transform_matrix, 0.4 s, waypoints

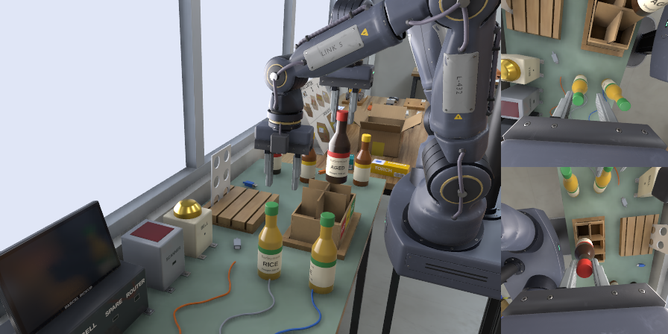R 304 88 319, 0 0 -100, 100 -1 0, 27. L 382 274 216, 0 -1 -100, -100 -9 0, 44. Base. Camera 134 1017 555, 37 -85 -37, -92 -40 2
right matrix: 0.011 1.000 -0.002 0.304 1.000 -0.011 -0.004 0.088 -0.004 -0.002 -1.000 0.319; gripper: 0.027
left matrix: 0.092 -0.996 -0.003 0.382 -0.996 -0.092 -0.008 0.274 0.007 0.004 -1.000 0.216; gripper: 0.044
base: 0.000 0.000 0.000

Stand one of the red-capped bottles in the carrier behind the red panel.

right matrix: 0.001 1.000 -0.005 0.302 1.000 -0.001 -0.001 0.123 -0.001 -0.005 -1.000 0.299; gripper: 0.000
left matrix: 0.001 -1.000 0.001 0.391 -1.000 -0.001 -0.007 0.305 0.007 -0.001 -1.000 0.199
base: 0.000 0.001 0.000
